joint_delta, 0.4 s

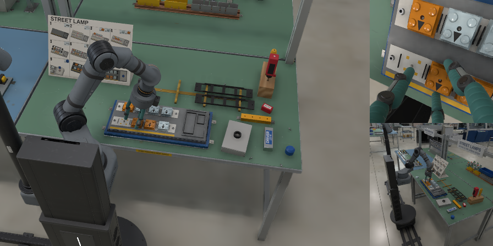R joints -35 90 26 113 -6 63 39, 382 -106 68, 0 28 -96, 87 -48 -13, 59. Torso joints 688. Base. Camera -782 -449 1453, 65 6 -76, 14 -99 3

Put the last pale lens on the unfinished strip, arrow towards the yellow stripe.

R505495482498491523498505
